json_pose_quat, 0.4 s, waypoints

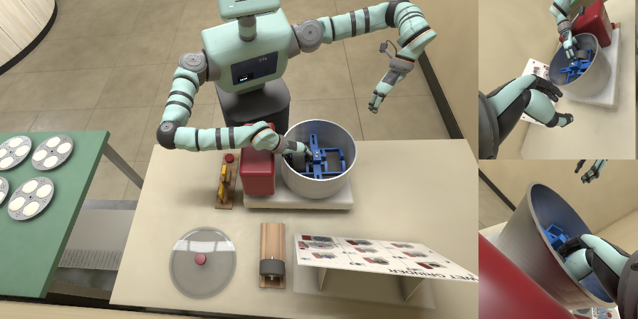R 511 35 166, 5 15 -99, 32 93 16, 42, tips 12 11 104, 17 66 105, 3 66 105. L 486 304 304, 5 3 -100, -53 85 0, 37, tips 13 -14 104, 18 -64 105, 3 -64 106. Base. Camera 959 -200 985, -53 3 -84, 27 95 -13
{"right": {"position": [0.511, 0.035, 0.166], "rotation": [0.014, 0.164, 0.983, 0.078], "gripper": 0.042, "thumb": [0.012, 0.011, 0.104], "index": [0.017, 0.066, 0.105], "middle": [0.003, 0.066, 0.105]}, "left": {"position": [0.486, 0.304, 0.304], "rotation": [0.027, -0.273, 0.962, 0.008], "gripper": 0.037, "thumb": [0.013, -0.014, 0.104], "index": [0.018, -0.064, 0.105], "middle": [0.003, -0.064, 0.106]}, "base": [0.000, 0.000, 0.000]}

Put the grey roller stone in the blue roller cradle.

{"right": {"position": [0.511, 0.035, 0.201], "gripper": 0.054, "thumb": [0.013, 0.005, 0.104], "index": [0.017, 0.072, 0.105], "middle": [0.003, 0.072, 0.105]}, "left": {"position": [0.486, 0.303, 0.304], "rotation": [0.029, -0.266, 0.963, 0.008], "index": [0.019, -0.064, 0.106], "middle": [0.003, -0.063, 0.105]}}
